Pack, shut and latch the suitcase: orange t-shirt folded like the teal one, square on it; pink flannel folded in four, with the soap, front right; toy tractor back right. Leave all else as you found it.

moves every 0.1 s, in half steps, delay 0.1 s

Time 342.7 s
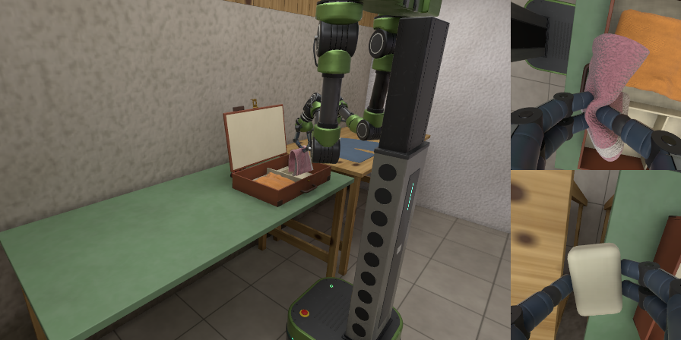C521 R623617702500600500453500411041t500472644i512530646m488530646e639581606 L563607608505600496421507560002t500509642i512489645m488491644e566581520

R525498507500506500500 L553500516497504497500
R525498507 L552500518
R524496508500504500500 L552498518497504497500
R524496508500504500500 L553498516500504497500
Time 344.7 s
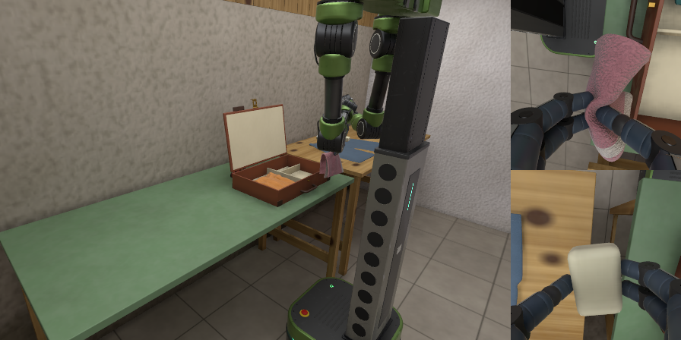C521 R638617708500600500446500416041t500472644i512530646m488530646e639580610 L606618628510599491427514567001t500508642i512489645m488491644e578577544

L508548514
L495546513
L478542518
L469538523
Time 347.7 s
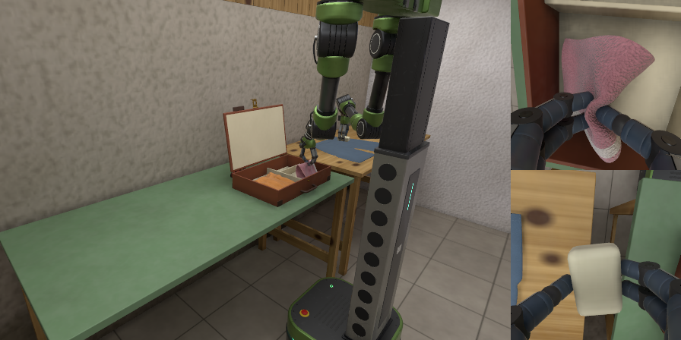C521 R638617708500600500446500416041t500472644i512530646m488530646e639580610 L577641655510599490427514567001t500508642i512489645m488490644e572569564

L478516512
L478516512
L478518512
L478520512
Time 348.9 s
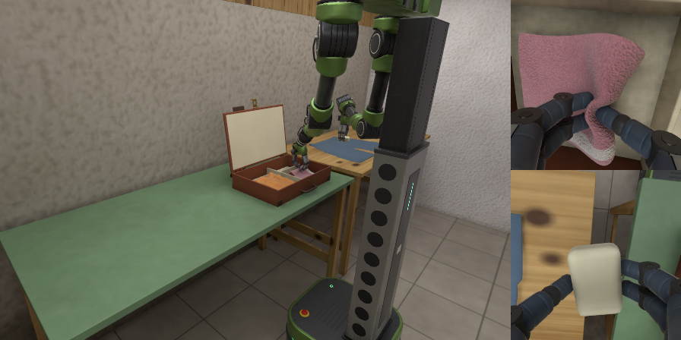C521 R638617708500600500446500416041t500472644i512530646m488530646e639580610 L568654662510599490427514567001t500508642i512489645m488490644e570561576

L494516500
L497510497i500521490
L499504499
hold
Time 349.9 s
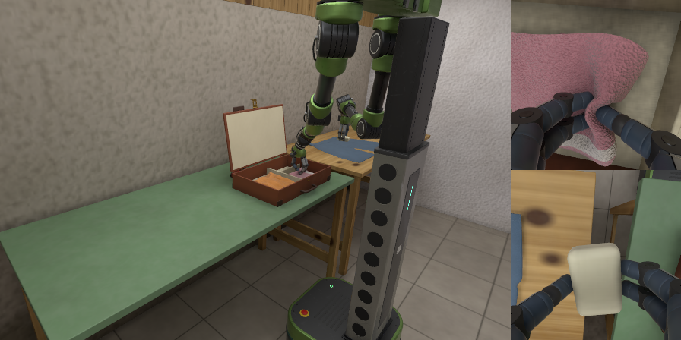C521 R638617708500600500446500416041t500471645i512529646m488530646e639580610 L567656662510599491427514567002t500508642i512489645m488490644e570559578

Lt500483492i500516493m500514494
L500498497503500503500t500485493i500515494m500513495
L499498499503500503500t500490496i500511496m500509496
L499498499504500504500t500501501i500501500m500499500
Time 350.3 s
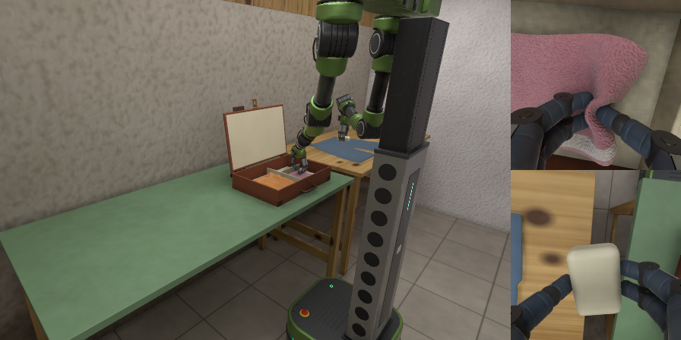C521 R638617708500600500446500416041t500471645i512529646m488529646e639580610 L567657662509599493427511567003t500509642i512489645m488490645e570560577

L499498499504500504500t500509503i500494501m500493501
L500498497504500504500t500511503i500493501m500492501
L500496497504500504500t500512502i500491501m500491501
L499494496504500504500i500494500m500494500
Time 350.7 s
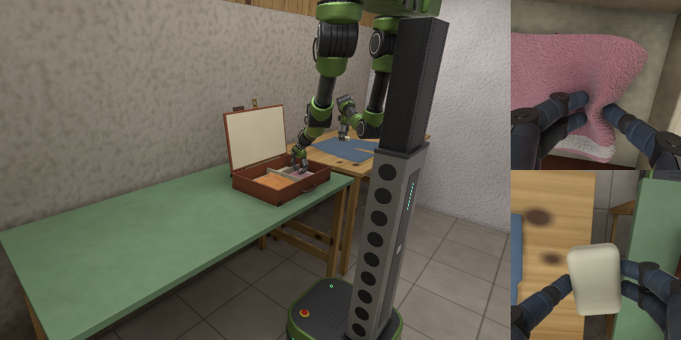C521 R638617708500600500446500416041t500471645i512529646m488529646e639580610 L567657662506600495426508567020t500519645i512483647m488482646e570561576

L497492500504500504500i500495500m500495500
L496486501t500503500i500496500m500496500
L494478503t500503500i500496500
L494468503t500503500i500496500m500497500
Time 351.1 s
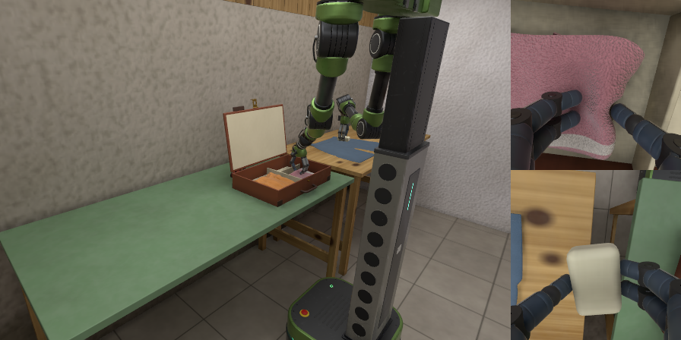C521 R638617708500600500446500416041t500471645i512529646m488529646e639580610 L566655663504600497426505567031t500525646i512477647m488477646e570562574

L494462500
L496458498t500502500i500498500m500498500
L496458496
L499456496i500499500m500498500
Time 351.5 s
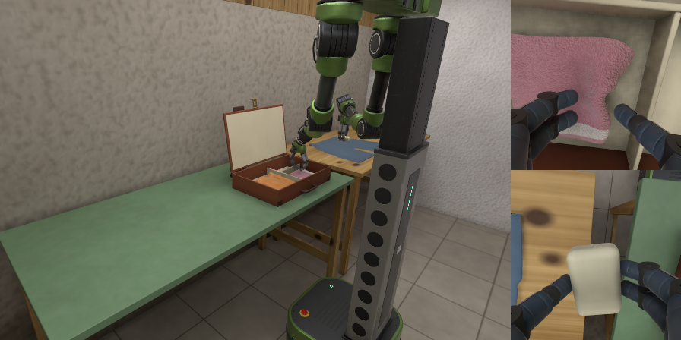C521 R638617708500600500446500416041t500471645i512529646m488529646e639580610 L565648663504600497426505567036t500527646i512474647m488474646e570565571

L499458493501500501500
L500458492503500503500t500501500i500499500
L501460486
L505460482503500503500i500499500
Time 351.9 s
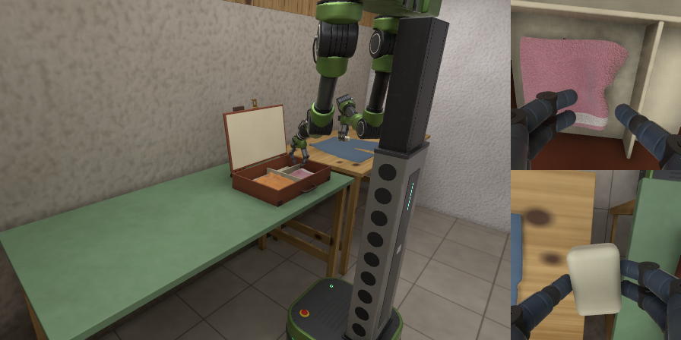C521 R638617708500600500446500416041t500471645i512529646m488529646e639580610 L565641662503600498426504567038t500528646i512473647m488473646e570567567

L507462478503500503500
L508464476503500503500
L507466475503500503500
L508470476m500499500
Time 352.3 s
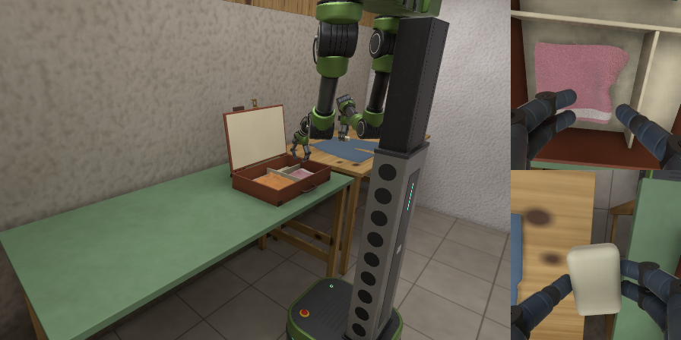C521 R638617708500600500446500416041t500471645i512529646m488529646e639580610 L566635659501600500426501567039t500528646i512473647m488473646e570570561

L506478480501500501500
Rt500511498i500491498 L503486486501500501500
L503492492
hold
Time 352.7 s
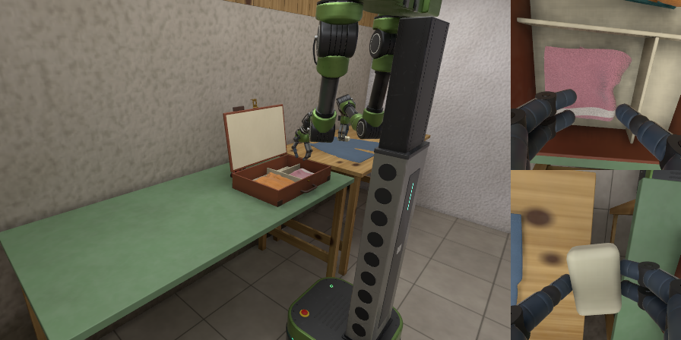C521 R638617708500600500446500416041t500471645i512529646m488529646e639580610 L567632656500600500426500567039t500528646i512473647m488472646e570572558

hold
L500498497
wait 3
L496500493
L489502485t500501500i500499500m500499500
L481504474
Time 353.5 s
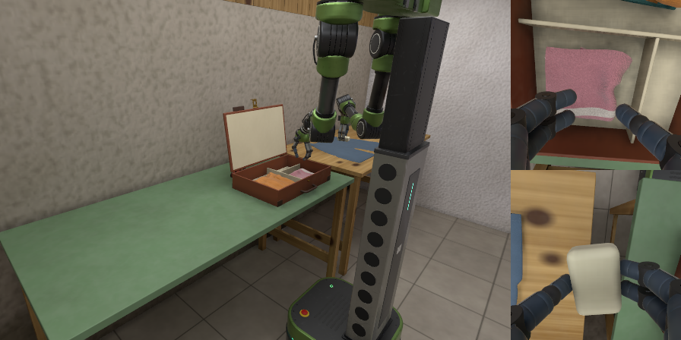C521 R638617708500600500446500416041t500471645i512529646m488529646e639580610 L567632656500600500426500567039t500528646i512473647m488472646e570572557

L473506462t500502500i500498500
L462510450m500499500
L455512443t500502500i500498500m500498500
L454512439
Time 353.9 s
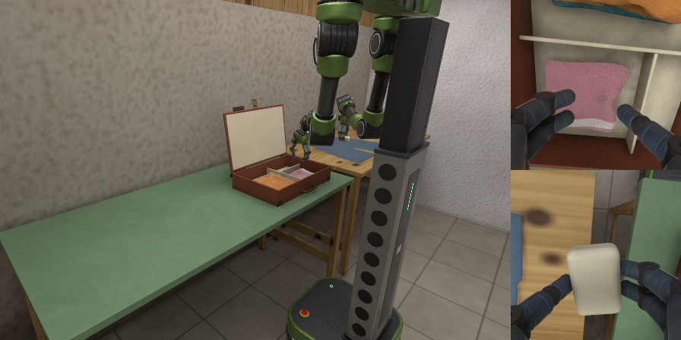C521 R638617708500600500446500416041t500471645i512529646m488529646e639580610 L562633650500600500426500567042t500530646i512471647m488471646e568575550

L454512439t500502500i500498500m500498500
L454514439499502501500
L454514442
L458512446i500499500m500499500
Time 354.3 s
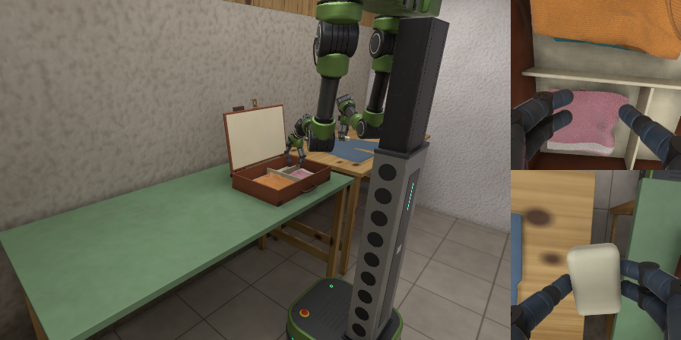C521 R638617708500600500446500416041t500471645i512529646m488529646e639580610 L554636640500600500427500568046t500532646i512469647m488469646e566578540

L462510450
L472508461
L480506472
hold
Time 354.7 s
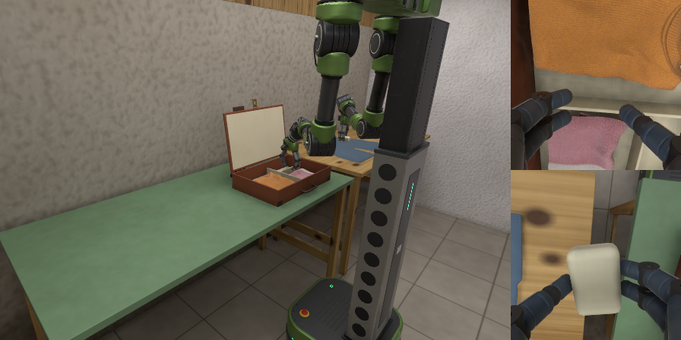C521 R638617708500600500446500416041t500471645i512529646m488529646e639580610 L547638632500600500427500568046t500532646i512469647m488469646e565580533

L496500493
hold
hold
L504498502501500501500
L508498506503500503500t500499500
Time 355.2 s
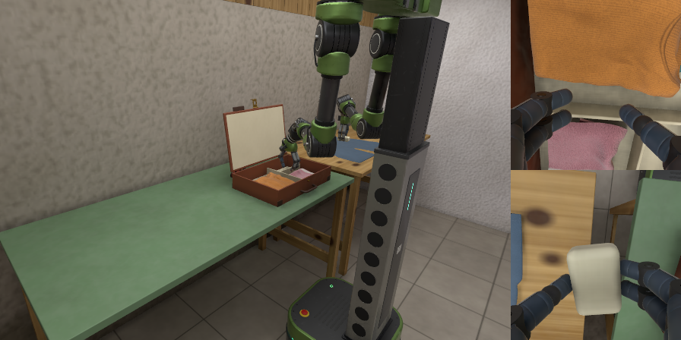C521 R638617709500600500446500416041t500471645i512529646m488529646e639580610 L547638631500600500427500568047t500532646i512469647m488469646e565580533

L518500516504500504500t500495499i500503499m500503499
L526500522507500507500t500496500i500504500m500503500
L534500531508500509500t500494499i500505500m500504500
L537500534511498512500t500487496i500511498m500511498
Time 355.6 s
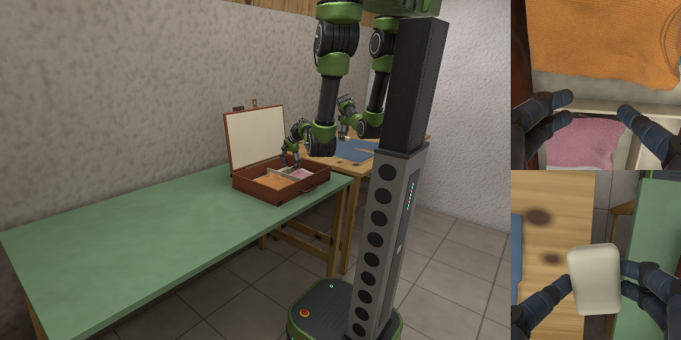C521 R638617708500600500446500416041t500471645i512529646m488529646e639580610 L550638634497600502427496568040t500528645i512471646m488471646e566579535

L537502537512498510500t500498500i500503500m500504500
L535504535512500510500t500494499i500506499m500505499
L534504534512500510500t500502502i500500501m500500501
L533504532511500512500t500496500i500503500m500503500
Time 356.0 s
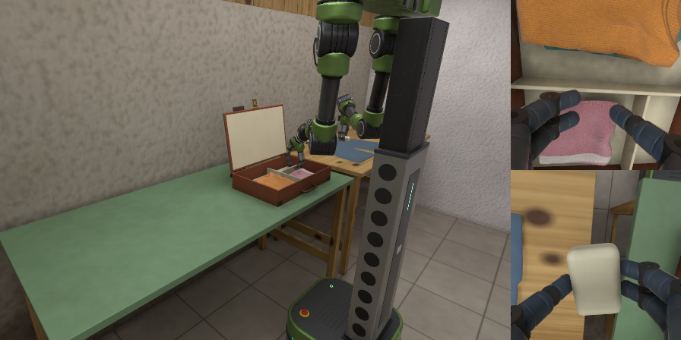C521 R638617708500600500446500416041t500471645i512529646m488529646e639580610 L556639641490599509427487567027t500521644i512478646m488477645e568579539

L533506530511500512500t500487496i500511497m500511498
L530508527511500512500t500497501i500504501m500503501
L529508525511500512500i500502501m500502501
L527510524511500512500t500500501i500500501m500501500
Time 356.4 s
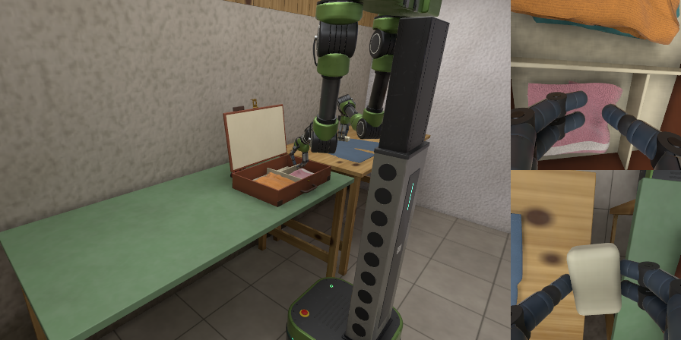C521 R638617708500600500446500416041t500471645i512529646m488529646e639580610 L561640647483597515428477566015t500515644i512484646m488483646e570578543

L526516522514500512500t500500501i500502500m500502500
L525522524514500512500t500496499i500504499m500503499
L523530519512500513500t500487495i500511496m500510497
L522532518512500513500t500497501i500504501m500503501
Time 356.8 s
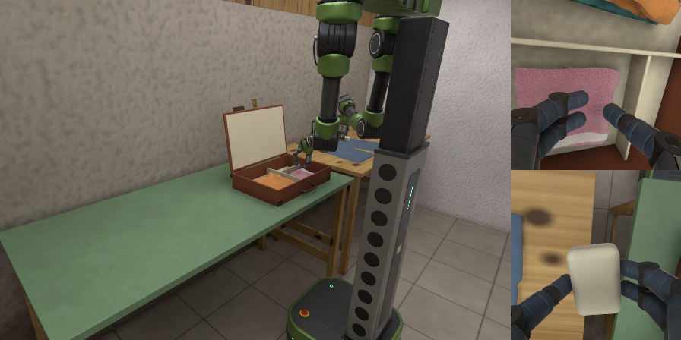C521 R638617708500600500446500416041t500471645i512529646m488529646e639580610 L565643652476595522430467564012t500514644i512486646m488484646e573576546

Rt500512497i500491499 L518538513511500512500t500499502
L511540509511500509500t500502503i500500502m500500502
L503542506t500497501i500504501m500503501
L497540506t500495500i500505500m500505500
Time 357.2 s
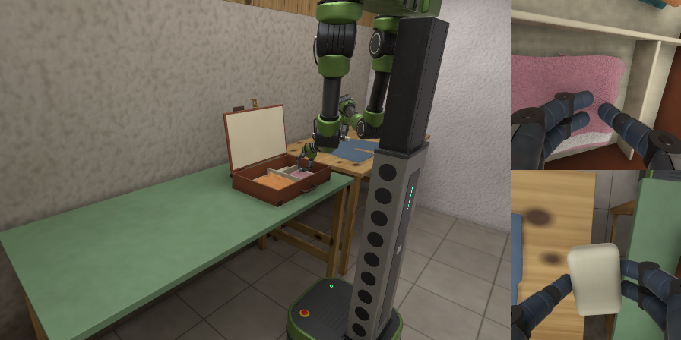C521 R638617708500600500446500416041t500471645i512529646m488529646e639580610 L568650654469591528433459561005t500511645i512490647m488488647e575574551

L496532504501500501500t500495500i500505500m500505500
L496522501i500504500m500506500
L497510500t500496499i500504499m500503499
Lt500487493i500511495m500510495
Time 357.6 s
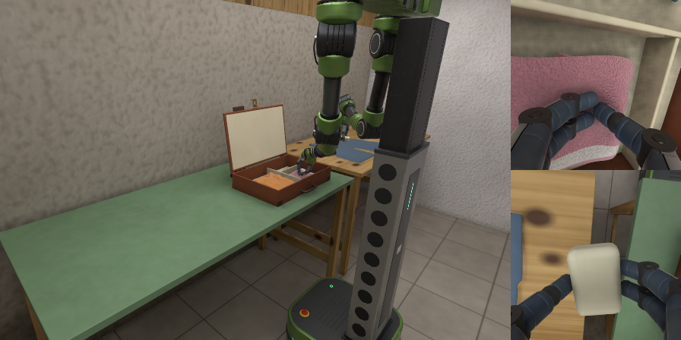C521 R638617708500600500446500416041t500471645i512529646m488529646e639580610 L567656656468591529433457561000t500506646i512494647m488493647e576573555

Lt500476485i500520489m500518490
Lt500472480i500524486m500523487
Lt500474482m500521488
Lt500478484
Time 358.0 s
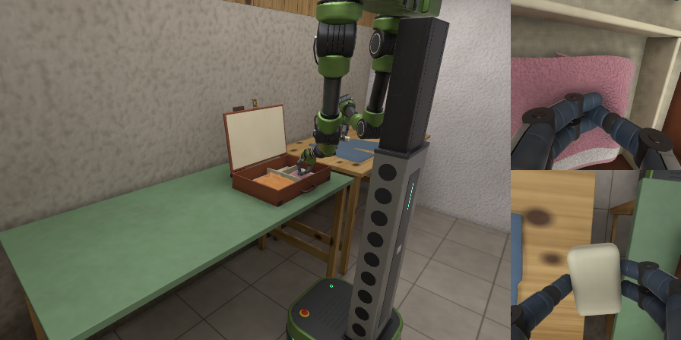C521 R638617708500600500446500416041t500471645i512529646m488529646e639580610 L567656656468591529433457561000t500498641i512500644m488499644e576573555

Lt500479485
hold
Lt500480486i500519489m500518490
Lt500481487i500517490m500516491
Lt500487491i500512493m500511494
Lt500492495i500507496m500506497
Lt500497498i500503499m500502499
L500500497t500503501i500498501m500497501
Lt500505502i500497502m500496502
L500502497t500498499i500503499m500502500
L500506497500502500500t500487492i500512493m500512494
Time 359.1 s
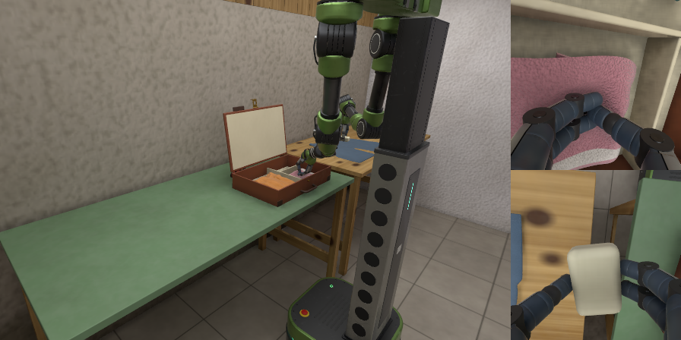C521 R638617708500600500446500416041t500471645i512529646m488529646e639580610 L567656656469591529433457561000t500500642i512498646m488496645e576573555

L499508499t500477484i500521487m500520488
L496506501
L493502504
L491500505
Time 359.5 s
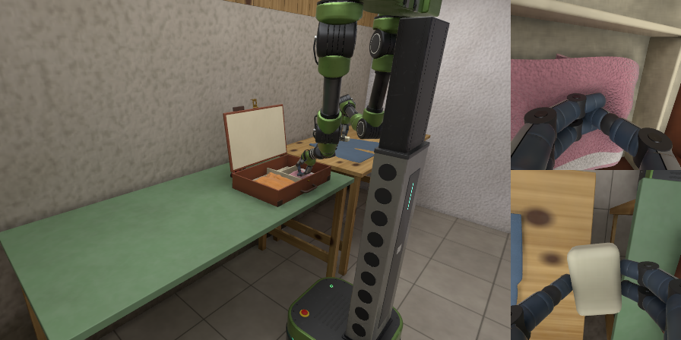C521 R638617708500600500446500416041t500471645i512529646m488529646e639580610 L567657656469591529433458561000t500497640i512501644m488499644e576572556

L490500507t500479486m500518490
L490498507
L490498507
L490498507
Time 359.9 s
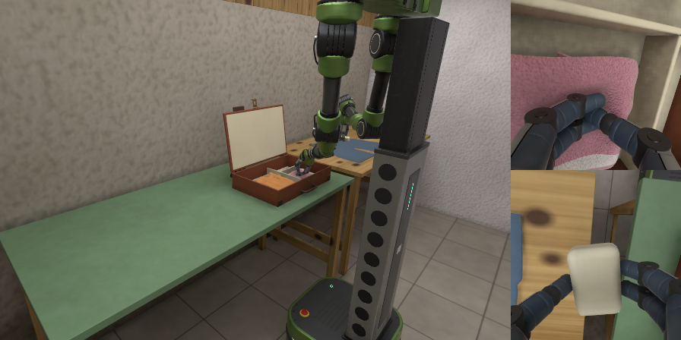C521 R638617708500600500446500416041t500471645i512529646m488529646e639580610 L565658658469591529433458561000t500497641i512501644m488499644e576571558

L490498507
L490498507
L490498507
L493498504
